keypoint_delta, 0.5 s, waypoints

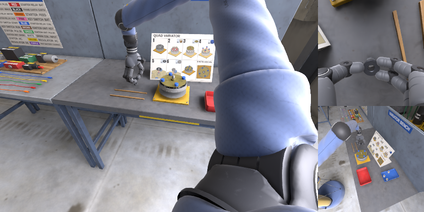R -151 450 813, 1 100 -1, -55 0 -84, 23, tips 0 -25 158, 15 21 160, -15 20 159. Base. Head -43 39. Camera 484, 0 63 77, 100 0 0

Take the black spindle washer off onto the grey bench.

R498526501490501489506501514t500505499i500495498m500496499 B500500500
